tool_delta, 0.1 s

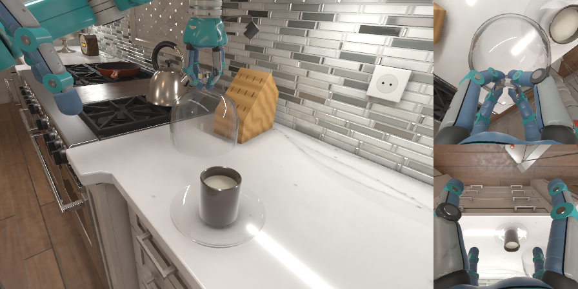R -177 61 181, 0 100 0, 8 0 100, 126, tips 0 -73 123, 72 0 123, 0 72 123, -72 0 123. L -17 130 527, 2 100 7, 61 4 -79, 11, tips 0 13 121, 11 0 121, 0 -11 121, -13 0 122. Camera 1287, 3 46 89, 100 -5 0

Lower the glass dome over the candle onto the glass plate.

R500500500500500500500 L483543487500498500489t500496498i493500497m499509495r509500496
